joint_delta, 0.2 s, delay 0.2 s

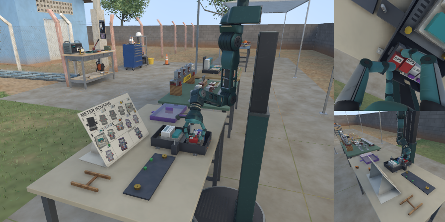R joints -57 -10 122 24 -73 148, 205 289 83, 0 10 -99, 0 -99 -10, 43, tips 0 7 134, 35 20 152, -35 20 152. Torso joints 795. Base. Camera -50 1389 646, 33 -88 -34, -94 -35 0

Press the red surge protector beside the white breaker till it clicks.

R500500500500500500514t500522472i500500500m500500500 B500500500
